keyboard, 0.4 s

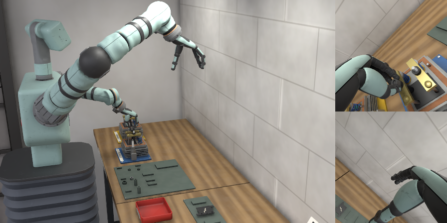R 60 291 1413, 0 100 0, 97 0 24, 81, tips 13 -10 103, 18 89 104, 3 90 105. L -206 735 2041, -1 100 0, -93 -1 -37, 6, tips 13 -30 104, 21 -49 106, 5 -48 105. Base. Camera 1756, -1 30 95, 100 3 0

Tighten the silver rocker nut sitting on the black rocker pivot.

R> d1 L> d1 w1 i1 e42 x6 thumb 0 -1 -1 index 0 2 -1 middle -1 1 -1
